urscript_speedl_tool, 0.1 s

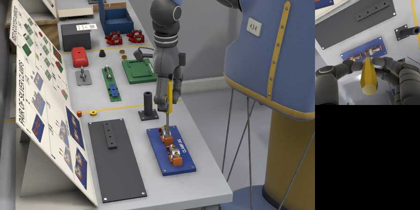R 15 677 1206, 1 100 -1, 26 0 97, 18, tips 0 -21 158, 15 20 160, -15 20 160. Base. Camera 813, -1 49 87, 100 2 0

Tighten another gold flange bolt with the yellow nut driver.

speedl(in_tool([0.010, -0.002, -0.008, 0.04, 0.09, 1.83]), a=5)
rq_move(249)
set_thumb([0.000, 0.000, 0.000])
set_index([0.000, 0.000, 0.000])
set_middle([0.000, 0.000, 0.000])
set_base([0.000, 0.000, 0.00])
